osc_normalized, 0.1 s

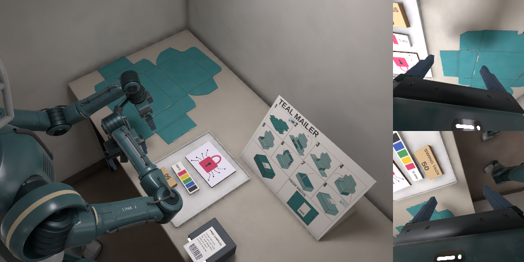R 378 -23 131, 6 -4 -100, -96 28 -7, 110. L 543 73 136, 14 -4 -99, 30 95 0, 110. Base. Camera 69 -680 1234, 41 42 -81, 70 -72 -2

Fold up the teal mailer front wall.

[0.000, 0.000, 0.000, 0.000, 0.000, 0.000, -1.00, 0.000, 0.000, 0.000, 0.000, 0.000, 0.000, -1.00, 0.136, 0.101, 0.043]
